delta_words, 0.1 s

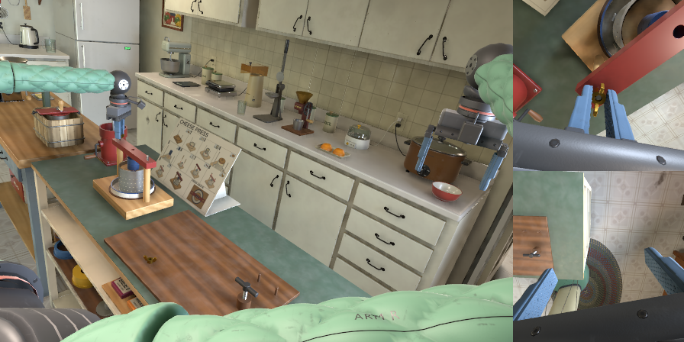R 434 234 640, 0 100 0, 88 0 -48, 110. L -476 515 1321, 0 100 0, -13 0 -99, 17. Base. Camera 749, 6 41 91, 99 -15 0

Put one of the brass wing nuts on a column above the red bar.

R right 0 tipaway 0 L down 6 tipaway 0 close 17 B500500500
